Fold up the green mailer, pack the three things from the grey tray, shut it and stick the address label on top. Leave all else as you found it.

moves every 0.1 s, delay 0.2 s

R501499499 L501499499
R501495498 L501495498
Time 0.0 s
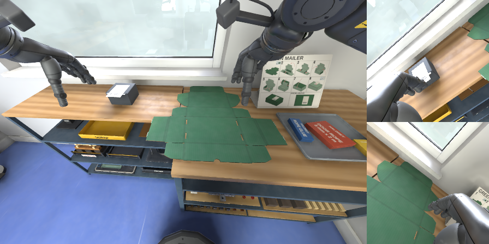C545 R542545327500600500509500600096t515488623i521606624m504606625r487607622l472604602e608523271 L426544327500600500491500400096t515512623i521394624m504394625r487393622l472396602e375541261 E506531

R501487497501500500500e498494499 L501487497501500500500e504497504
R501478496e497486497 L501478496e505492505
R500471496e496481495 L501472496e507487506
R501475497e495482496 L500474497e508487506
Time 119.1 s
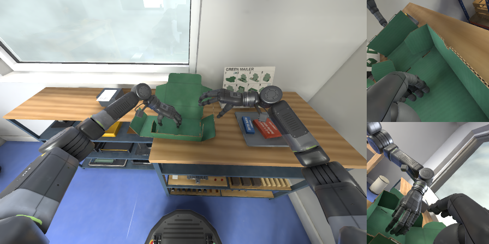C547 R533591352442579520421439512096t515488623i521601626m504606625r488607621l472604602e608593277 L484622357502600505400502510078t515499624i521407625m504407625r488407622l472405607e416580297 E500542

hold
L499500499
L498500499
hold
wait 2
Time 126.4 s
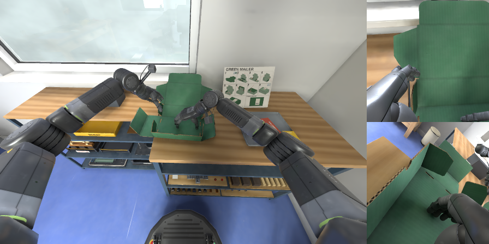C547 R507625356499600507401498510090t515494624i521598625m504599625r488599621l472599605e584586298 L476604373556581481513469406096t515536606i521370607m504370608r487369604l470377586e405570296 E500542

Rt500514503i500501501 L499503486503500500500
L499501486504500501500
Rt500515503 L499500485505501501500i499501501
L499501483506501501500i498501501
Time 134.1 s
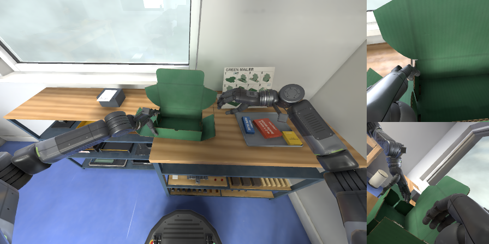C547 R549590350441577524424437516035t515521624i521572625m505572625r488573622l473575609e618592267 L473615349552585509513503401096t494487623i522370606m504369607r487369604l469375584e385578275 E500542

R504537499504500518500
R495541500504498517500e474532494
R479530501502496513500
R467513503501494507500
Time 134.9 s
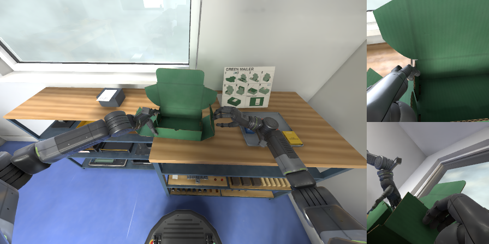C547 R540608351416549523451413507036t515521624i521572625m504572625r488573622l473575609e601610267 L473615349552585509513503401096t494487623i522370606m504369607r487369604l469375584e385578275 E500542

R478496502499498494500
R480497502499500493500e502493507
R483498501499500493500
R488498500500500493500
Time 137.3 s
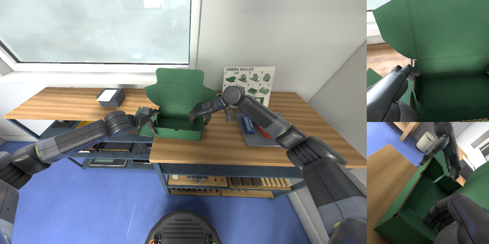C547 R522615353499599510401498511037t515520625i520572625m505573625r488573622l473575609e597582293 L473615349552585509513503401096t494487623i522369606m504368607r487369604l469375584e386578275 E500542

Rt500504499m499500500
Ri501500501
Ri501498500m500498500r500497500l500497500
R501502499t500502499m500495500r500495500l500495500
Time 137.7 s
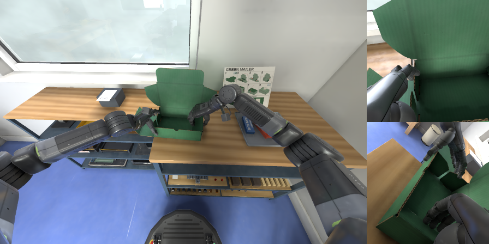C547 R522616353502599510401500511036t515521625i520572626m504572625r488573622l473575609e597581294 L473615349552585509513503401096t494487623i522369606m504368607r487369604l469375584e385578275 E500542

R503504499t500501500i500499499
R504505499i500497499m500501500r500494500l500494500
R505505499t501508499i500494499m500500499
R505505499
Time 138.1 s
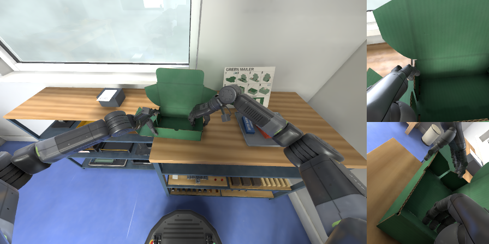C547 R522617353501599510401500511033t515522624i521571626m504569625r488569622l473570609e598582293 L473615349552585509513503401096t494487623i522369606m504368607r487369604l469375584e386578275 E500542

R505506499
R505506499t500504499i500495499m500498500l500499500
R506507498i500494499
R506508499r500498500
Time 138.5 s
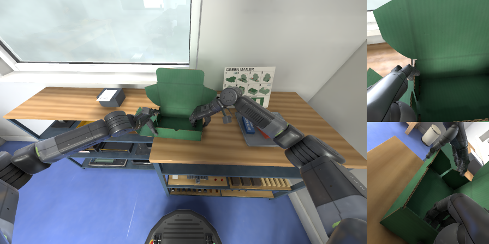C547 R524619353501599511401500511026t516528624i521569625m504570624r488566622l472567609e599583292 L473615349552585509513503401096t494487623i522369606m504368607r487369604l469375584e386578275 E500542

R507508499t500503500i500494499r500498499
R506507499t500504499m500499500r500499500
Rt500505499i500494499r500499500
Rt500507498i499492499m500497500l500498500
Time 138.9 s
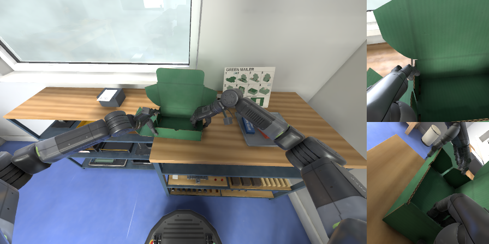C547 R525620353501599511401499510022t516531623i521567625m504568625r488565621l472566609e599584291 L473615349552585509513503401096t495487624i522369606m504368607r487369604l469375584e386578275 E500542

Rt501507498r500498499
Rt501508498i499491498m500496499r500497499
Rt501510498i500490498m500496499l500498500
Rt501511497i500490497m500496499r500498500
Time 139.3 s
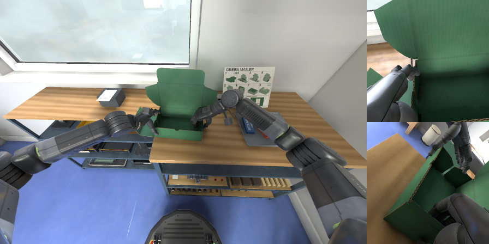C547 R525621353501599511401499511019t515533623i521566625m504567625r488565621l472564609e599584291 L473615349552585509513503401096t495487624i522369606m504368607r487369604l469375584e386578275 E500542

Rt501512496i500489497m500496499
Rt501513496i500488497m500495499l500499500
Rt502514496r500497499
Rt502515495i499487496
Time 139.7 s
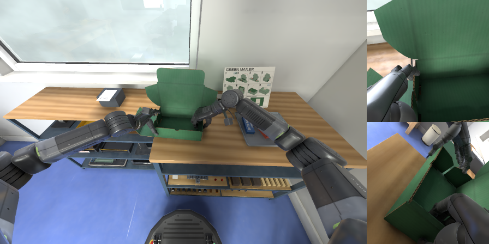C547 R525621353501599511401500511016t515534623i521565625m504565625r488564621l472562609e599584291 L473615349552585509513503401096t495487624i522369606m504368607r487369604l469375584e386578275 E500542

Rt502516494i499486496m501494498r500497499l500499500
Rt502517494i499485496
Rt502518494m500494498
Rt502519493i499485495m500493498r500497499l500499500
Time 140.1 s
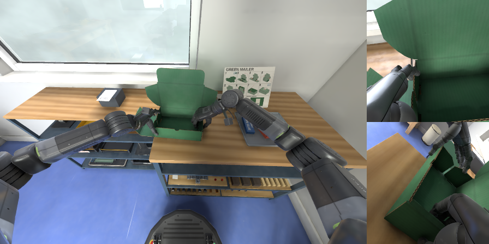C547 R525621353501599510401500511014t516535622i521564625m504564625r488564621l472562609e599584291 L473615349552585509513503401096t495487624i522369606m504368607r487369604l469375584e386578275 E500542

Rt502521492i499484495
hold
Rt503523491i500483494m500492497l501499500
Rt503524490i500482494r501497499l501498500
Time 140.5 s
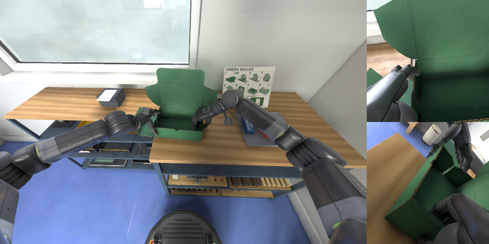C547 R526621353501599510401500511012t515536623i521563625m504563625r487563621l472561609e599584291 L473615349552585509513503401096t495487624i522369606m504368607r487369604l469375584e386578275 E500542

Rt503525489i499481493m500491496
hold
Rt503526489i498481493l500498499
hold
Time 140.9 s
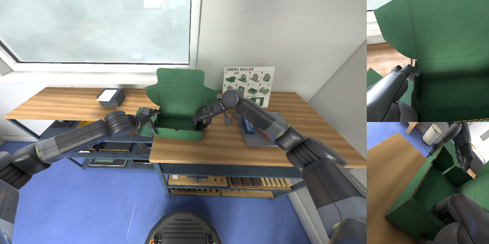C547 R526621353501599510401500511011t515536622i521562625m503562625r488562621l472560609e599584291 L473615349552585509513503401096t494487624i522369606m504368607r487369604l469375584e385578275 E500542

hold
L504484492501501501500t500498500i497500499m502503501
L509469486504504502500t499500500i500500501m500500501
L517464486508507503500t500502500i501500500m501500500l500499499
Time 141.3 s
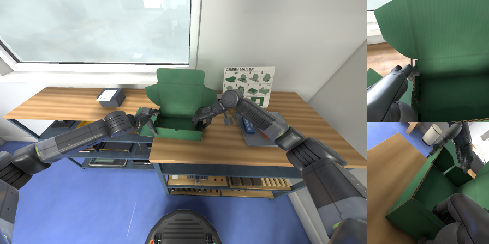C547 R526621353501599510401500510010t515537623i520561625m503562625r488562621l472559609e599584291 L473614348552585509512503401096t494487624i522369606m504369607r487369604l469375584e385577275 E500542

L522472488510510504500t500503500i501500500m501499500
R500501499 L525477489512511505500t505521496i500501500m499500500
L526479490512511505500t511537488m499501500e507496511
L526480490512511505500t515538487i499500501e509495512
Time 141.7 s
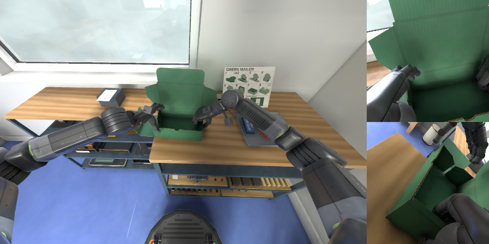C547 R526621353501599510401500510009t514537622i520561625m503562624r488562620l472559609e599584291 L481601343548586514500517401096t495492623i523370606m505368608r487369604l469375583e387575277 E500542

L524481491512511505500t513528487
Rt505525489m501492497l500499500 L515488494508507503500t511516491
Lt507508495i499501500
hold
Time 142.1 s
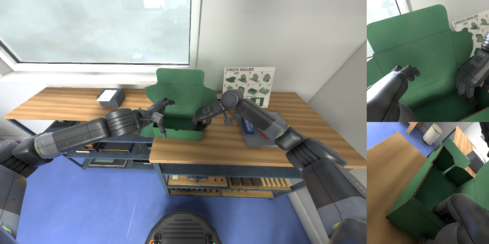C547 R526621353501599510401500510009t514538622i520561625m503562624r488562620l472559609e599584291 L490595340545587521485531406096t511532609i522370607m504369608r487369604l469375583e390574282 E500542

Lt502502499
Lt501501499
hold
L500499499
L499498498
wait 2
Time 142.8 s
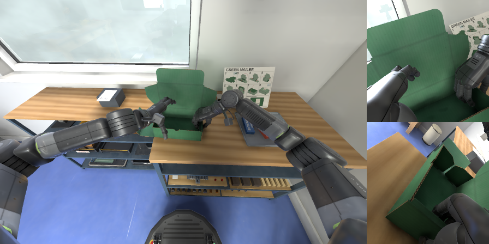C547 R526621353501599510401500510008t515538622i520561625m504562625r488562620l472560609e599584291 L490595340545587521485531406096t515536606i521371607m504369608r487369604l469375583e390574281 E500542

Ri501481492r499499500l500498500
hold
hold
Lt505497502i500499500
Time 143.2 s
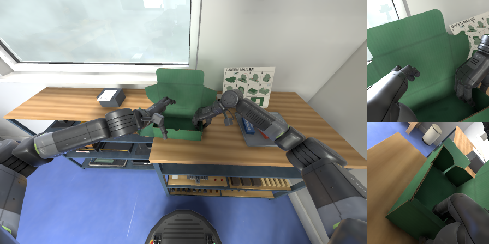C547 R526621353501599511401500511008t515538622i522561625m504561625r487562621l472559609e599584291 L489595340545587521485531406096t515536606i521371607m504369608r487369604l469375583e389574281 E500542

Ri497482493r500498500 Lt533476511i502496498m500496501r500499500
Lt559444506i504491495m500489500r498495499l498501501
Lt562412487i505491493m500483498r497493498l495501501
Lt529397465i504491492m500482493r496489495l493502502
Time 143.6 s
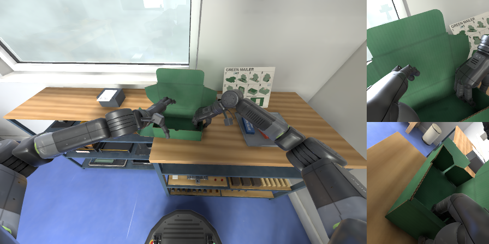C547 R526621353501599511401500511008t515538623i521561625m504561625r487561621l472559609e599584291 L489595340545587521485531406096t547515616i523366605m504364608r487367604l469375583e389574281 E500542

Lt488411459i502495495m501490495r497494497l493501501
Lt473446475r498497498
Lt481480491i499502503m500501502
Lt491503506i494522520m499519515r500509507l499502502
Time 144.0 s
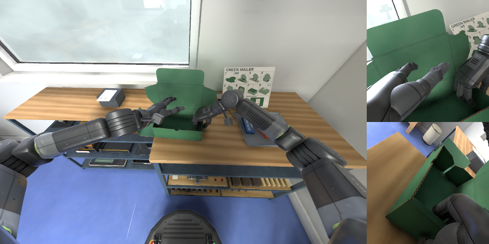C547 R526621353501599511401500510008t515538623i521561625m504561625r487561621l472559609e599584291 L489595340545587521485531406034t565401575i526357597m505347602r483358600l461376585e390574281 E500542

Lt490521514i490554530m499573520r502545520l502523516
Lt480534513i492582524m501602487r505588502l510563514
Lt468543501i497572509m503584457r507589464l516579484
Lt471536493i501545497m502538453r506556452l514559462
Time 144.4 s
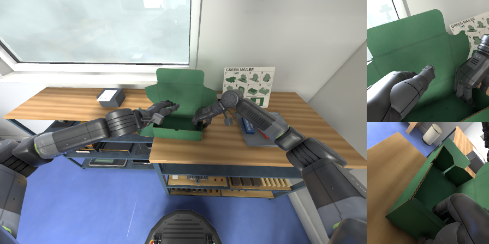C547 R526621353501599511401500510008t515538623i521561625m504561625r487561621l472559609e599584291 L489595340545587521485531406000t552418588i517407627m504418622r485405619l464403602e390574281 E500542

Lt481523493i501516497l509523462
Lt491509496i500506498m500501493l504503484
Lt496504499i500505499r500500494l501501494
L505500499503502502500t497502499i500502500m500500499r500500495l500500497
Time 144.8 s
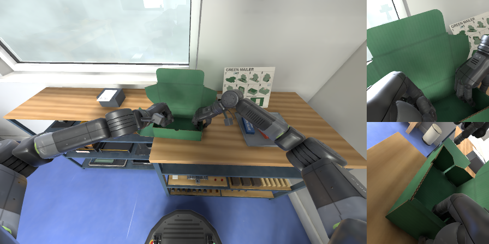C547 R526621353501599511401500510008t515538623i521561625m504561625r487561621l472559609e599584291 L489595340545587521485531406000t524453582i517450625m506456575r490461572l477462563e389574281 E500542

L512501498507507504500t498502499i500501500r500499496
L519502497511510505500
L520502497513511505500
L520503497513511505500
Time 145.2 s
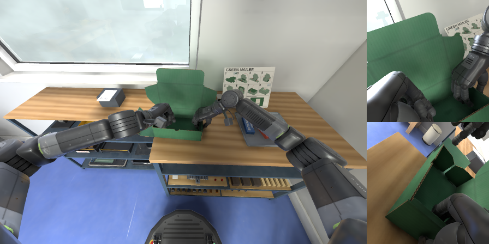C547 R526621353501599511401500510008t515538623i521561625m504561625r487561621l472559609e599584291 L494595340543587526476538411000t521455581i517452624m506456574r490460566l477462560e392575283 E500542

L520503497512511506500
L520503497512511506500
L521502498513511505500
Rt505524489i499481492r501497500 L525505498513511505500e513505509
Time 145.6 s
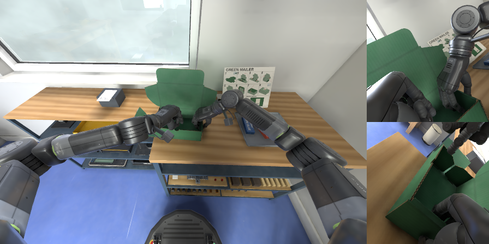C547 R526621353501599511401500510008t515538622i521561625m504561625r487561621l472559609e599584291 L503597339540584535457552426000t521456580i517452624m506456574r490460566l477462560e395578285 E500542

L530508498512511505500e519506513
L535513500509508504500e526512514
L539520503505504502500
Rr500496499 L532521504
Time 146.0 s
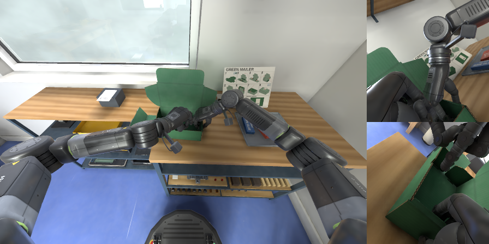C547 R526621353501599511401500510008t515538622i520561625m504561625r488561622l472559609e599584291 L516601339540581542444558441000t521456580i517452624m506456574r490460566l477462560e403581290 E500542

L515516502
L502511500
R499502499 L497510499500500500500
R499503499 L497512500
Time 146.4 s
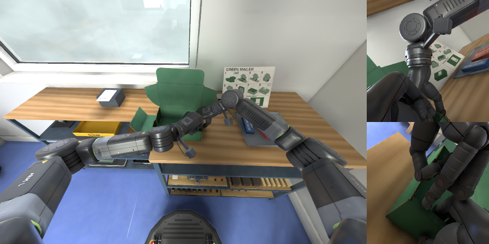C547 R526621353501599511401500510007t515538622i520560625m504561624r487560622l472559609e599584291 L522606340541581543444559442000t521456580i517452625m506456574r490460566l477462560e411587292 E500542

R499504499 L497514501
R498505499 L497516502
R498505499 L497517503i501505499
Rt506521491r500497499 L498517504
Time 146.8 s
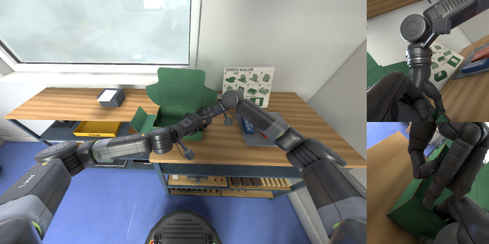C547 R526622354502599511401500511004t515540622i520558625m504559624r487559621l471558609e599584292 L522607340542580544444561443000t521456580i516447626m506456574r490460566l477462560e410589291 E500542

hold
Li501509497
L498516504i501510497
Li502510497
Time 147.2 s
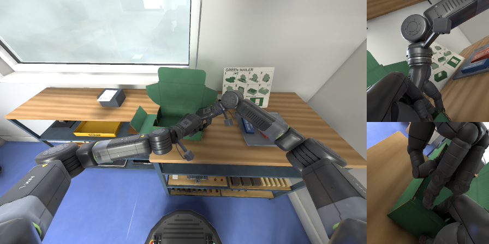C547 R526622354502599511401500511004t515539622i520558624m504559624r487559621l471558609e599584292 L522607341542579544445561444000t521456580i517447626m506456574r490460566l477462560e410589291 E500542

Rt504516493i500488495m500496498 Li502510497
Rt501506498i500496498m500499499r500499500 Li502511496
Rt500499500i500501500m500501500r500501500l500501500 Li502512496
R498504500t500499500i500502500m500502500r500502500l500502500
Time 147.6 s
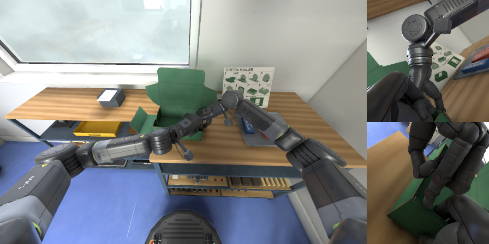C547 R526622354502599511401500511004t515539622i520558624m504559624r487559621l471558609e599584292 L521607341542579544445561444000t521456580i517448626m506456574r490460566l477462560e410589291 E500542

Rt500499500i500502500m500502500r500503500l500503500 Li502513495
Rt501499500i500502500m500502500l500503500 Li501513495
Rr500502500 Li501514495
hold
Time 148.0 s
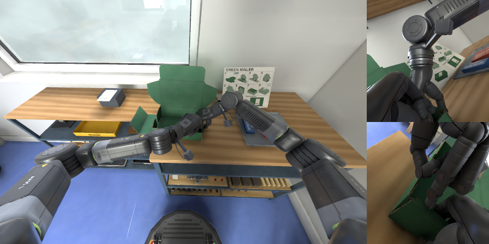C547 R526623353501599511401500511010t514536622i520560624m504561624r487561621l471561609e599585291 L521607341542579544445561444000t521456580i517448626m506456574r490460566l477462560e410589291 E500542

Rt501501499
Li503515494
hold
Rt501502499 Li503516494
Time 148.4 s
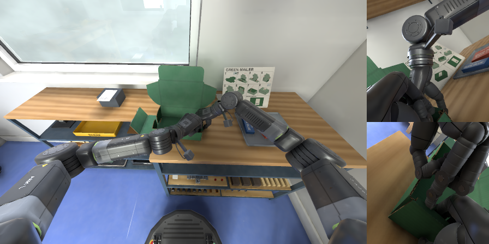C547 R526623353501599510401500511011t515535622i520561624m504562624r487562621l471562609e599585291 L521608341542579544445561444000t521456580i517449626m506456574r490460566l477462560e410589291 E500542

hold
Li500518493
Rt500503499 Li501518493
R500499501
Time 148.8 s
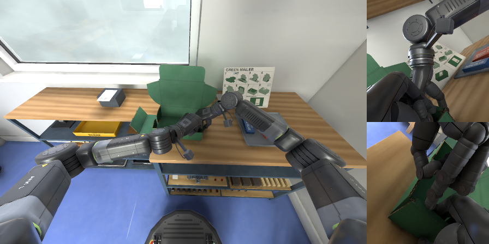C547 R526623353501599510401500511011t515535622i520561624m504562624r487562621l471562609e599585291 L521608341542579545445561443000t521456580i520449626m506456574r490460566l477462560e410589290 E500542

Li501517493
Rt500503500
hold
Li504517493
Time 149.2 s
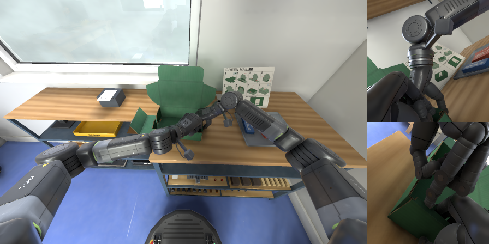C547 R526623354501599510401500511011t515536622i520561624m504562624r487562621l471562609e599585291 L521608341542579544445561443000t521456580i517450625m506456574r490460566l477462560e410589291 E500542

hold
Rt500503499 L498516500
Li504517492
L499510500
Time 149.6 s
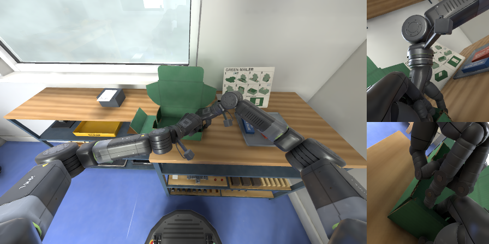C547 R526623354501599511401500511010t515536622i520561624m504562624r487562621l471562609e599585291 L521608341542579544445561444000t521456580i517450625m506456574r490460566l477462560e410589291 E500542

Rt500504498 L499502500i504518492
L499494501i504519491e499488507
L498486499i505519490
R499499499 L498488498
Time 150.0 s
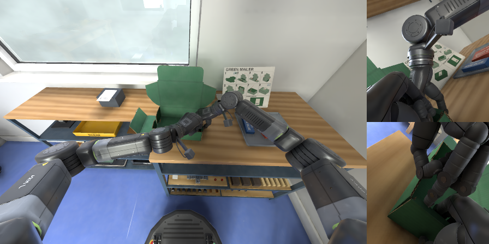C547 R526623353501599510401500511008t515538621i520561624m504562624r487562621l471562609e599585291 L521606341541580543444560442000t521456580i518459622m506456574r490460566l477462560e410587291 E500542

L498492498i499497502
Rm500499500 Li498491505
Li498491505
Li499494503
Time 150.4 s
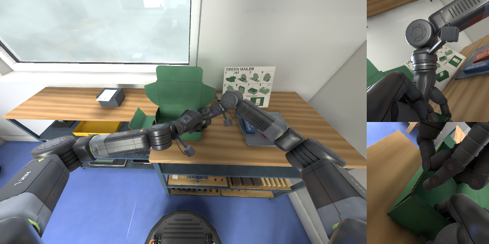C547 R525623353501599510401500511008t515538621i520562625m504562624r487562621l471562609e599585291 L521603340540581543444559442000t521456580i519462620m506456574r490460566l477462560e410584292 E500542

R500494499t499491502i500508501m500507501r500508500l500509500 L492494499498500501500i499496502
R499484499t499481503i500516501m500511501r500513500l500516500 L478485497496500504500i499496501
R498472500t500474503i501520500m500518501r500518500l500517500 L470481499493501508500i499497501
R497464500500499500500t500476502i501519500m500517501r501514501l500519500 L472485502490503512500
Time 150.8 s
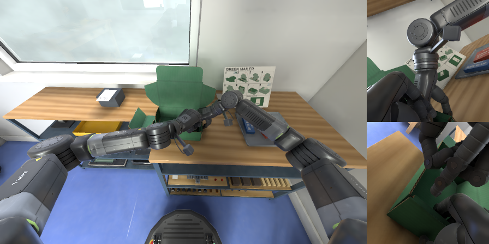C547 R525620353501599510401500511022t514531622i520569625m504568625r487569621l471570610e599583291 L517601340538583541443556440000t521456580i518454624m506456574r490460566l477462560e406580292 E500542

R497459500t501479501i501517500m500518501r501516501l501517498 L476489506487503513500
R498459500500498500500t500481500i500515500m500519500r500518500l501516496e498479510 L479491507487503513500e495450506
R498467500i500511500r500515499l501510496 L479492507487504514500
R499482500 L478492507488505514500
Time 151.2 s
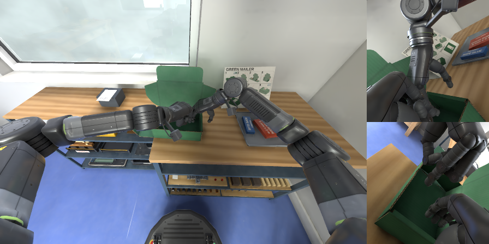C547 R524605353501599511400500509073t515503625i521592626m504590626r488590623l472592608e599577294 L506596342525594525433535435000t521456580i517453624m506456574r490460566l477462560e401560294 E500542

Rm500503500 L476492508488506513500
L472492508488507513500
L466491508490510511500
L460492509493513508500
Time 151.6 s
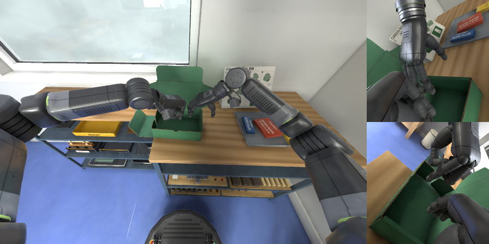C547 R524600353501599511400500508088t515495624i521598626m504598626r488599621l472599605e598574295 L495594345507599508423510437000t521456580i517452624m506456574r490460566l477462560e401547294 E500542

L455492509496516505500
L453493509498518502500
L462495506499515500500
L480498503500508500500
